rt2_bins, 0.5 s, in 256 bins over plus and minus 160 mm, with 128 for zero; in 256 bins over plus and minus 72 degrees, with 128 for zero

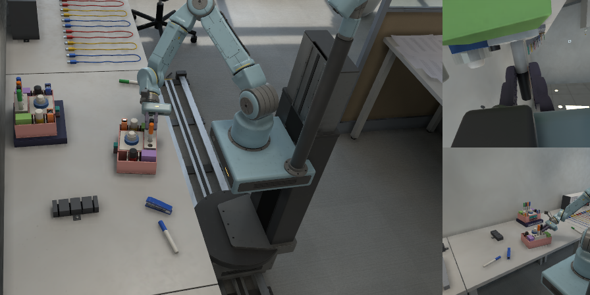R 448 -30 126, 17 89 -42, -98 19 0, 17. Base. Camera 774 1285 1313, -32 -67 -67, -95 28 16

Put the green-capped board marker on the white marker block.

0 127 119 132 128 128 128 126 128 128 128
